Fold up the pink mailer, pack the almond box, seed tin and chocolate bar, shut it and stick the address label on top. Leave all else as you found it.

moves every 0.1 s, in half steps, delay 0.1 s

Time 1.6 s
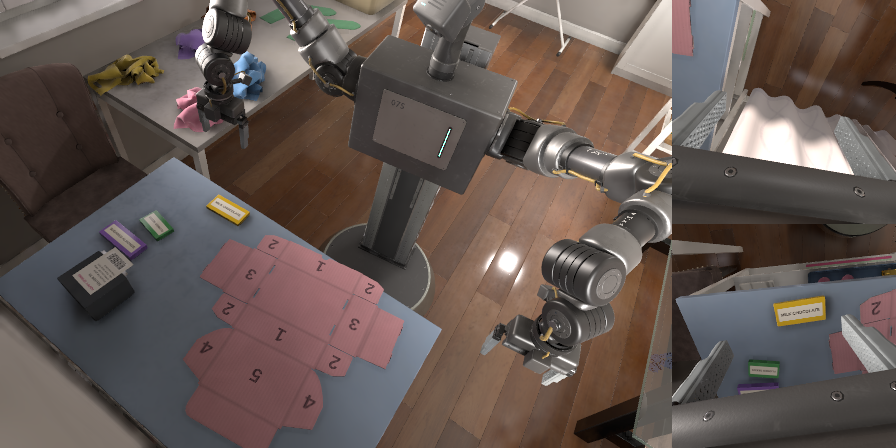C553 R448697466500600500589500454110e457595520 L607694317500600500589500454110e650615361

hold
R500496500 L500496500
R500484500e500484500 L500484500e500484500
R500466500e500466500 L500466500e500466500
R500450500e502452501 L500448500e500452500
R502444501e505448504 L502442501e499448502
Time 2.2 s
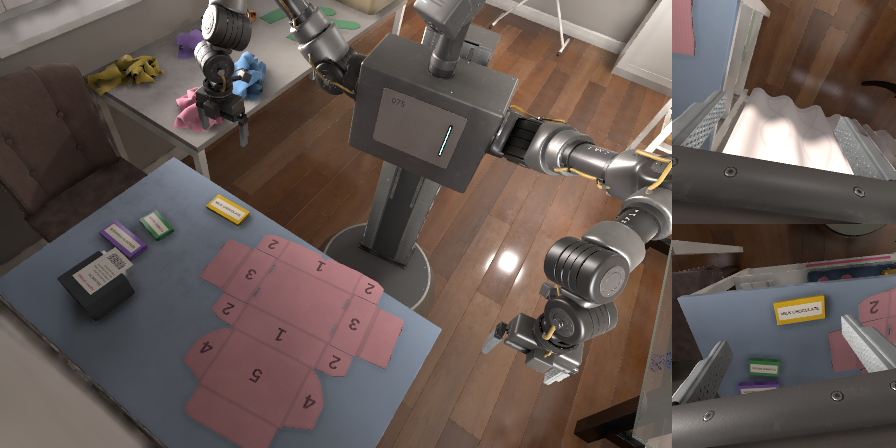C553 R448694466500600500589500454110e457592520 L607691317500600500589500454110e650612361

R502446501e505450504 L500446500e499450502
R500452500e502452501 L500452500e500452500
R500454500e500454500 L500456500e500454500
R500452500e500454500 L500452500e500452500
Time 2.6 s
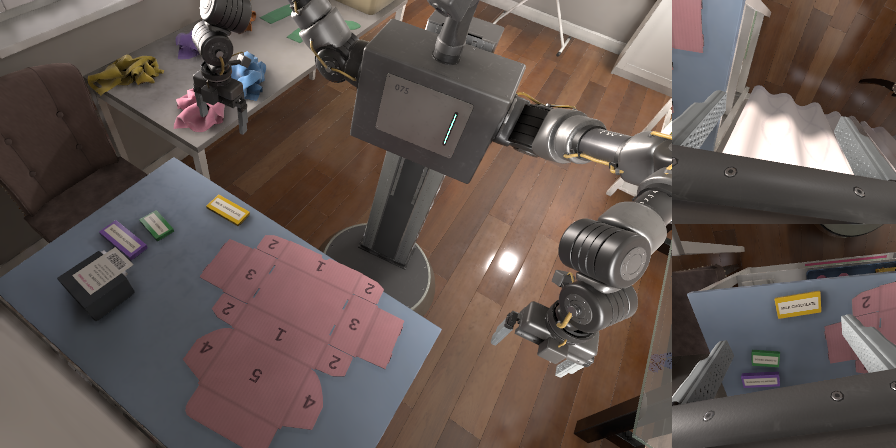C553 R448684466500600500589500454110e458582521 L607680317500600500589500454110e650602362

R500454500e500454500 L500454500e500454500
R500456500e498456499 L500456500e500456500
R500464500e495458496 L500464500e502460497
R500480500e492472497 L500478500e502472497
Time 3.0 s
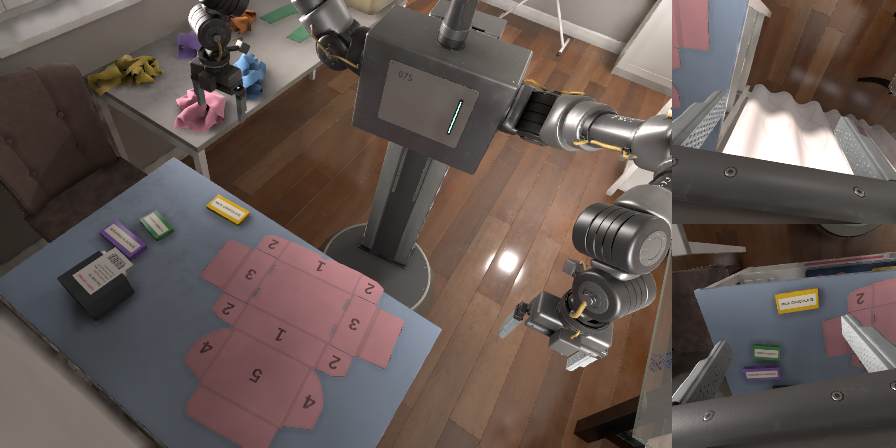C553 R448675466500600500589500454110e458573521 L607671317500600500589500454110e650593362

hold
R500500500
L500500500
hold
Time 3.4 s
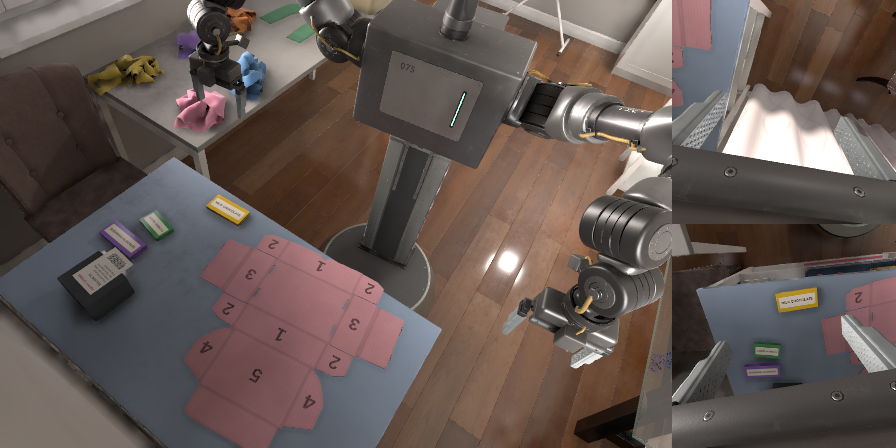C553 R448672466500600500589500454110e457570520 L607669317500600500589500454110e650590361

hold
B500500498
B500500486
B500500468
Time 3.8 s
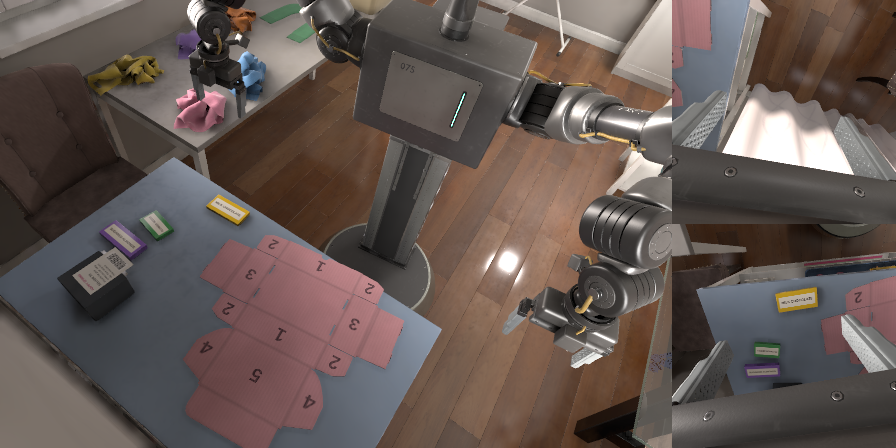C553 R448672466500600500589500454110e457570520 L607669317500600500589500454110e650590361

R498500503 L496498502 B500500452
L492498504 B499500446
B499500452
R501500503 B500500468
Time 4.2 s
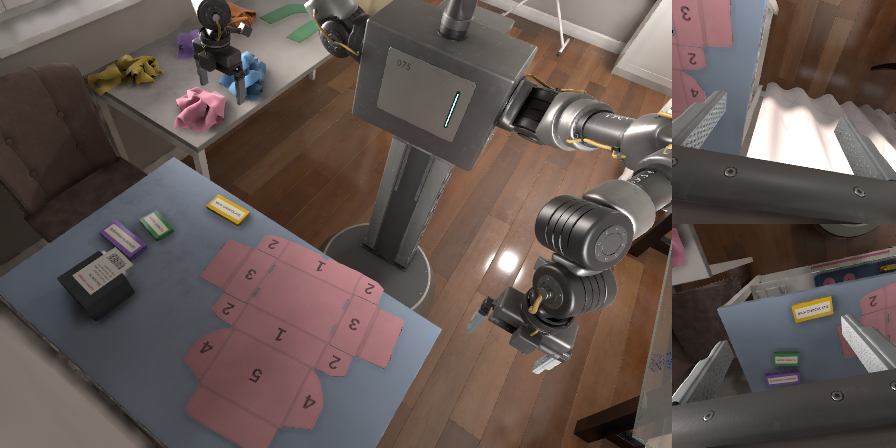C553 R447672483500600500583500444110e462570536 L586669316500600500583500444110e635590355

L506500497
R506496494 L510502494
R504498493
hold
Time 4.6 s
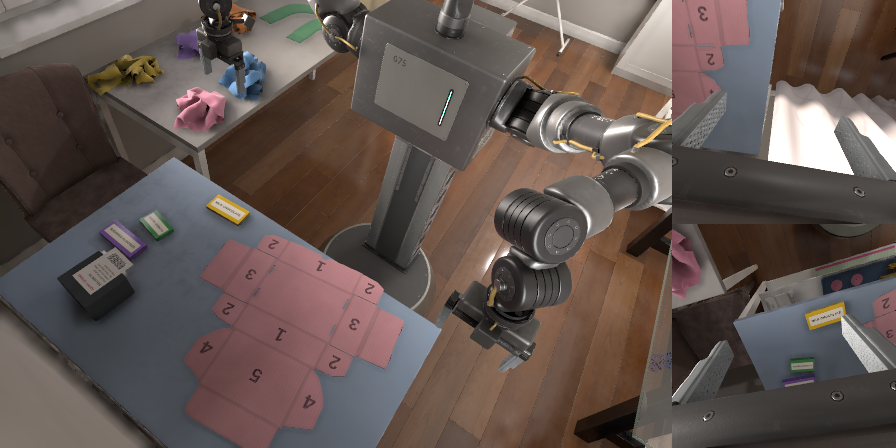C553 R447672491500600500579500439110e465570543 L577669317500600500579500439110e627590352

hold
hold
hold
hold
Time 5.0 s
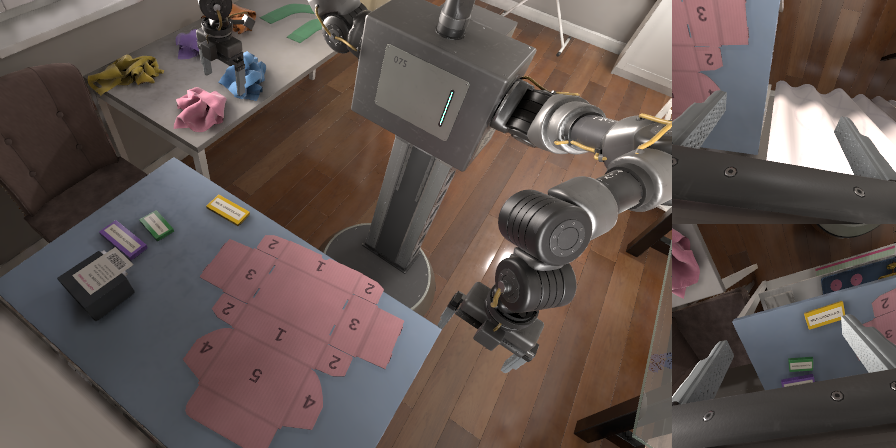C553 R446672491500600500579500439110e465570542 L577669317500600500579500439110e627590352

R491496466477480497494e473550551 L490528502498544504500
R478494434452462493488e457592586 L475554505496590507497
R468490415435450491500 L465570511494618508500e504538480
R464484418434448497489 L461566513492618507481e508554472
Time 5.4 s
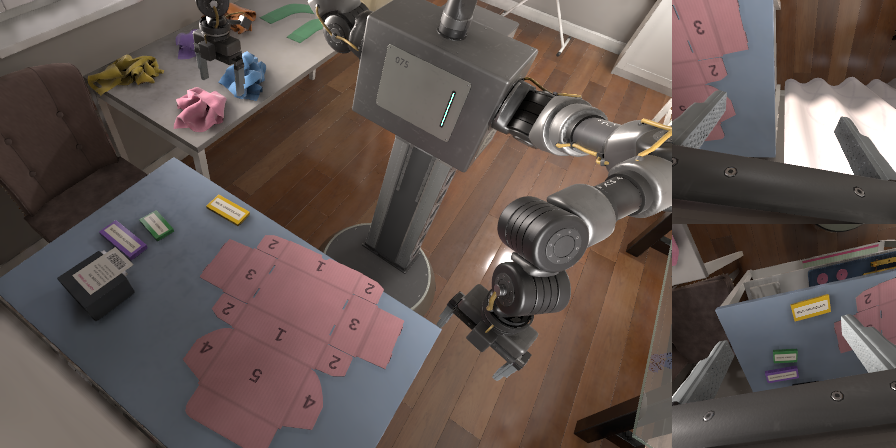C553 R445671484503599486586490450103e461578551 L576674316498600499560501420110e628591351

R463476415432450505500 L465570511491618509500e511562470
R466468414433452512494 L470572505490616511477e510560473
R467462417432454518500 L471574507488618510500e509558478
R462458421430456522494 L469572511484618509471e506554480
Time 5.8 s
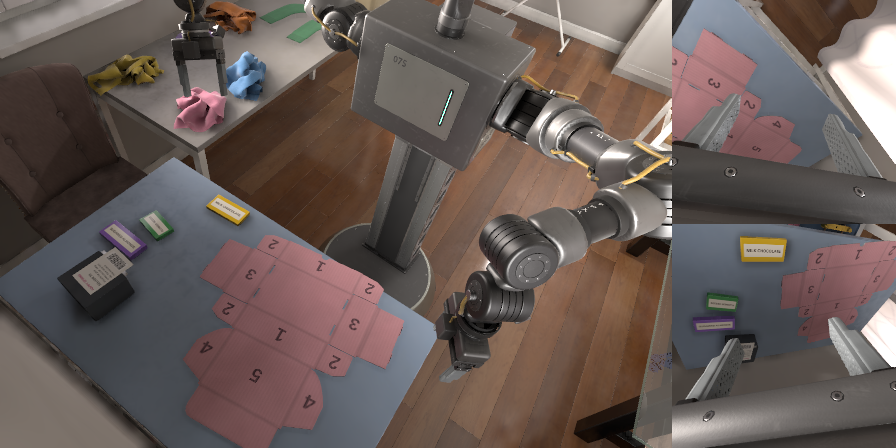C553 R438667468514584447597477489086e454599564 L568687319491600498485497401077e629602346

R458456426427460527500 L465570515481618510500e503556481
R457454427427464531494 L465570515479618509470
R460450427426470538500 L467572514477618510500
R461446425426474542493 L469574515475618509474
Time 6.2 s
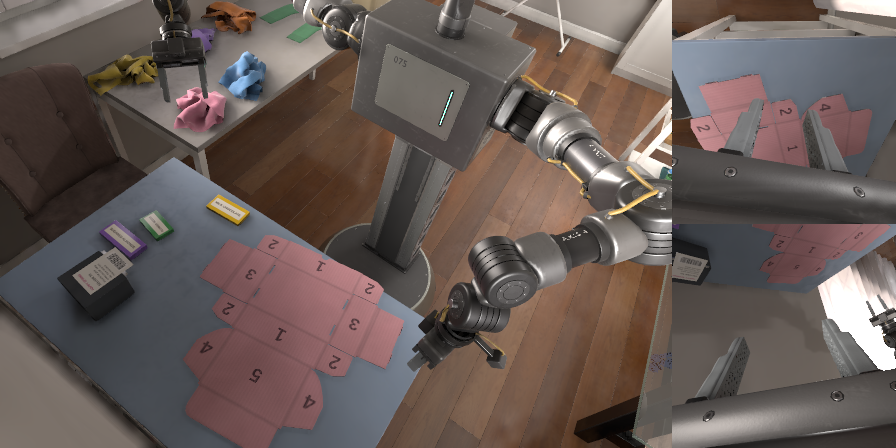C553 R430659454521554419597497524074e448621568 L562701321483598497420484441034e629612342

R461446428427480545500 L469574515472616510500
R461446428426484547494e470650441 L467574519469616511488e499558488
R462446426425490548500 L466574521467614512500
R467448421425496551492 L469574520465612511500e500562491
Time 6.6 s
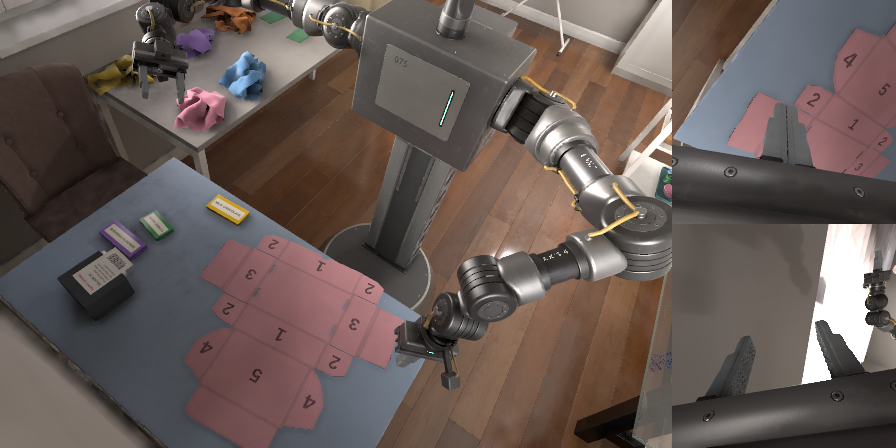C553 R423649440525516405587539529061e442646561 L556715324474596496405475518000e628621340

R478460414431502554500 L469572520462612512500e497556494
R489478409440504554496 L468574522460612511500e501566494
R507526404465504549500 L468574522458610512500
R525574405487502545495 L472570524458602512500
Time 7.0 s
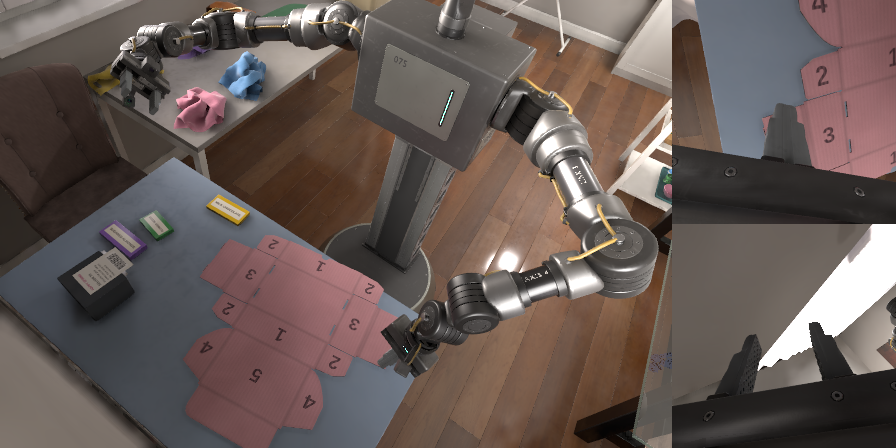C553 R418641424527481406566575504049e439668542 L549730329464593496447483583000e627633339

R540600408503498545500 L481544515470568509500
R551604412510494546495 L494518508486530504500e506528501
R559604414510492550500 Le509516500
R565604415508488554495
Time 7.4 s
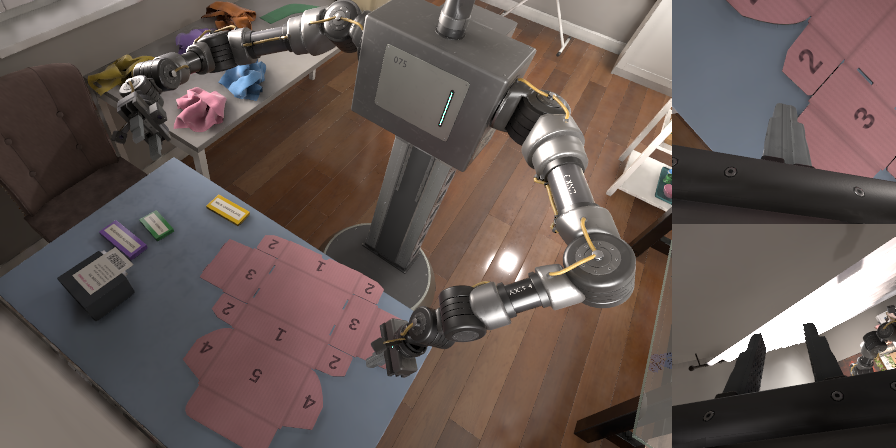C553 R424657405534486407541591502039e437673526 L545739332458591497493500600000e625640339

R568604418509484557500
R572602423508480561494
R578606430507476567500
R577608439505470575500
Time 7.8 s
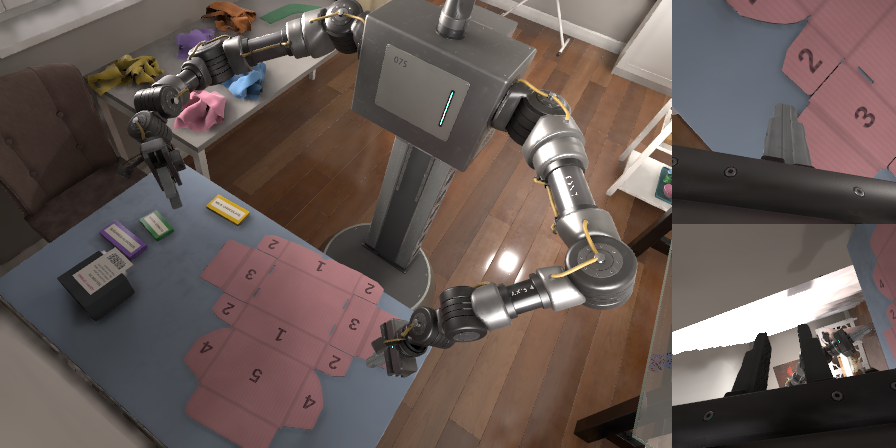C553 R438677389545506411504600508028e435672511 L545740332458590497493500600000e626641339

R556606455504466582500
R528606472504464586488
R506606489505460589500
R493604501504456586491
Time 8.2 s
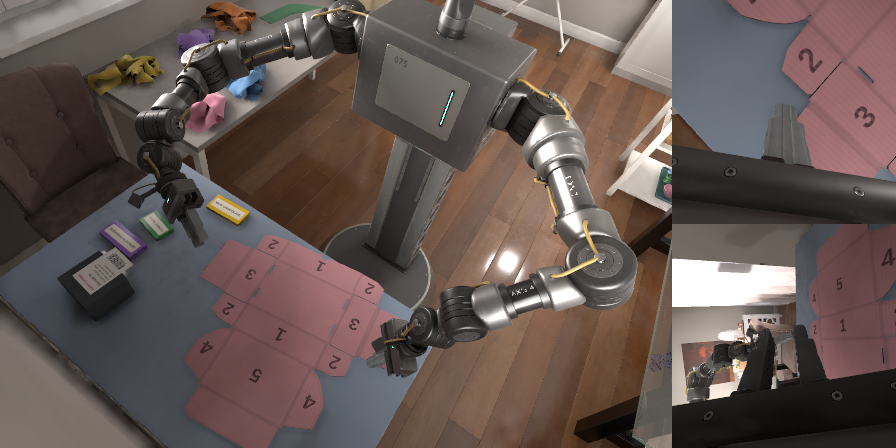C553 R449698379552535422451587506016e435665494 L545740332458590497493500600000e626641339

R486602504505452584500
R484600505506448582495
R483596507508444579500
R480594508512442576500
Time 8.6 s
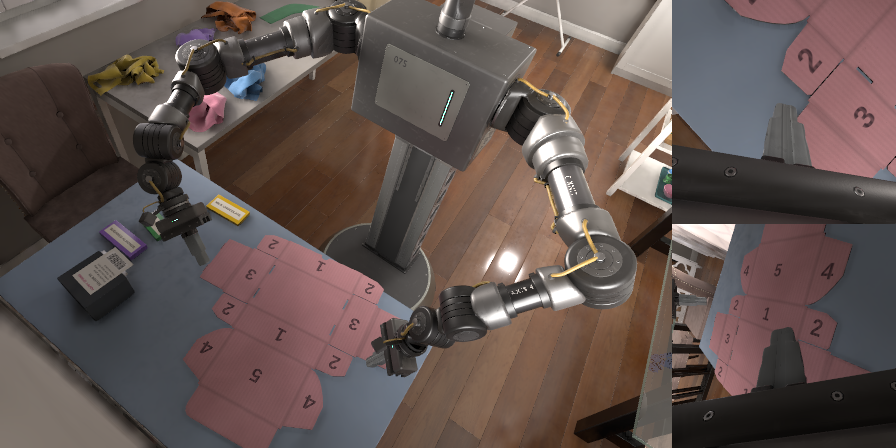C553 R447718379546566440413547485000e437655480 L545739332458591497493500600000e626641339

R479594509514438573500
R479586509515438567500
R486556506511458544500
R495522502
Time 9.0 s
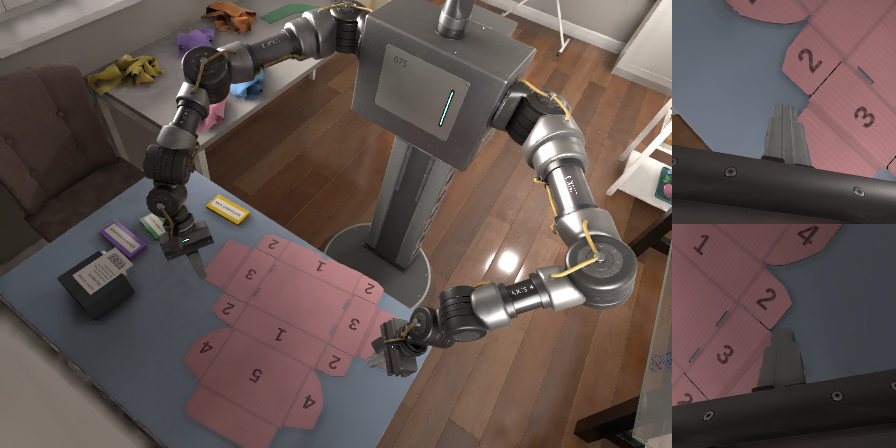C553 R443736381528588461413506450000e444650463 L545740332458591497493500600000e626641339

R499504502501496503500
R501500503500500500500
hold
hold
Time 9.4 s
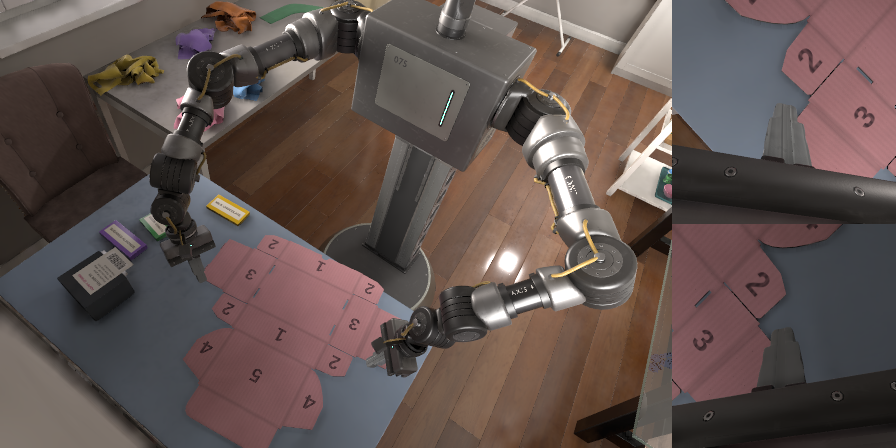C553 R442739381524591465418500443000e446649460 L545739332458591497493500600000e626641339

hold
hold
R500530504 L500528504
R501558507 L499556506
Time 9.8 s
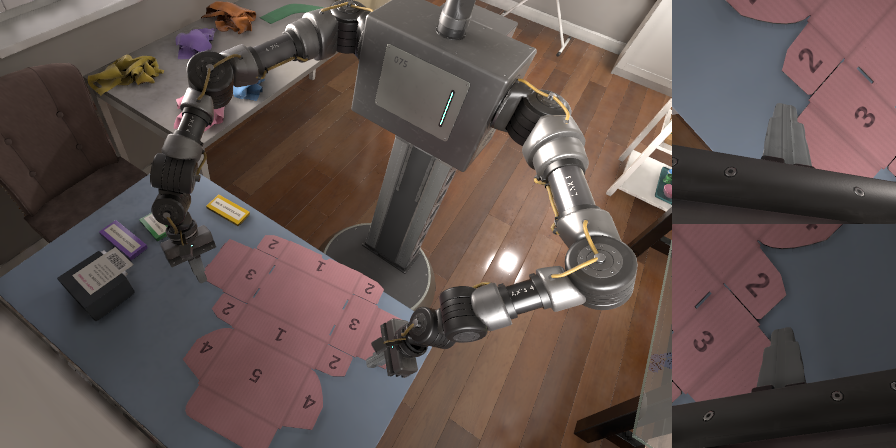C553 R442739381524591465417500444000e446649460 L545740332458590497493500600000e626641339

R501570507 L502566505
R501556503 L499554502498500499500
R502542501 L501540503
R505532507 L502532505
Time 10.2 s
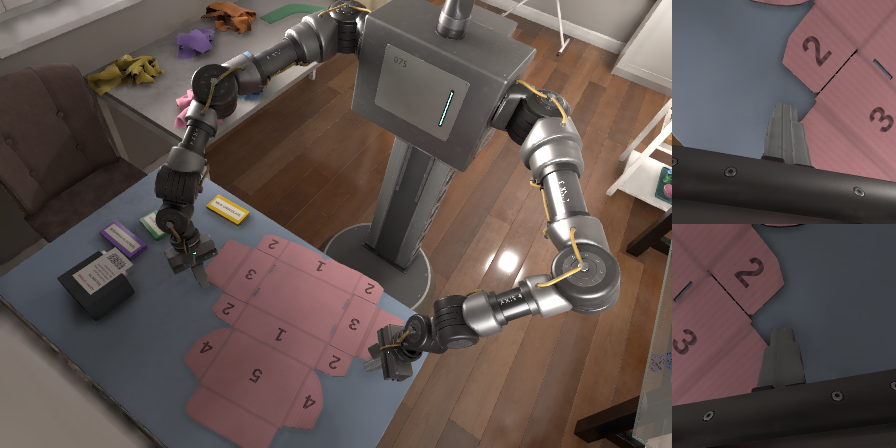C553 R442750382524591465417500444000e448657459 L545750332458591497493500600000e624648339

R514518530500504500500 L508518515500504500500
R527508555500508500500 L513506527500508500500
R538506574500510500500 L518504539500510500500
R543506581501510498500 L521504545501512498500
